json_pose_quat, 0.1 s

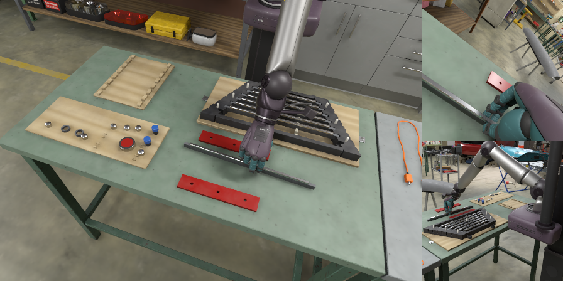R 707 103 883, 0 0 -100, 100 -4 0, 5, tips 15 36 126, 25 55 127, 6 56 127, -10 40 66, -21 39 59. Base. Camera 1173 93 1525, -61 -17 -77, -32 95 4
{"arm": {"position": [0.707, 0.103, 0.883], "rotation": [0.001, 0.722, 0.692, 0.000], "gripper": 0.005, "thumb": [0.015, 0.036, 0.126], "index": [0.025, 0.055, 0.127], "middle": [0.006, 0.056, 0.127], "ring": [-0.010, 0.040, 0.066], "little": [-0.021, 0.039, 0.059]}, "base": [0.000, 0.000, 0.000]}

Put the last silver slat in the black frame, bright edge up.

{"arm": {"position": [0.707, 0.103, 0.882], "gripper": 0.000, "thumb": [0.018, 0.061, 0.115], "index": [0.022, 0.046, 0.122], "middle": [0.005, 0.046, 0.121], "ring": [-0.010, 0.040, 0.063], "little": [-0.020, 0.039, 0.056]}}
